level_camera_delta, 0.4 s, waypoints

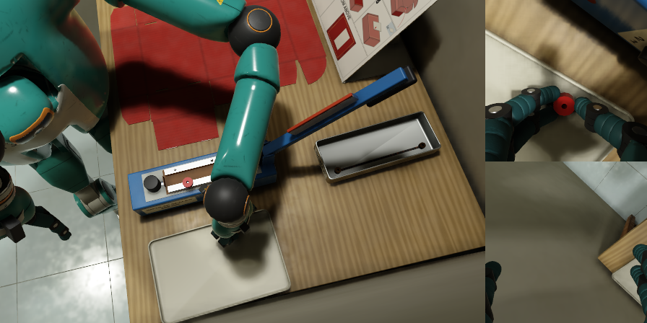R -361 546 50, -23 88 -42, 52 48 71, 126, tips 0 -75 146, 12 74 147, -12 74 147. L -51 808 144, 1 100 0, 72 0 69, 14, tips 0 16 146, 12 -14 147, -12 -15 147. Base. Camera 829, -4 94 34, 100 5 0

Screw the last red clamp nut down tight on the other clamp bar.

R500500500 L500501499500500500486t500487495i500509496m500509496 B500500500
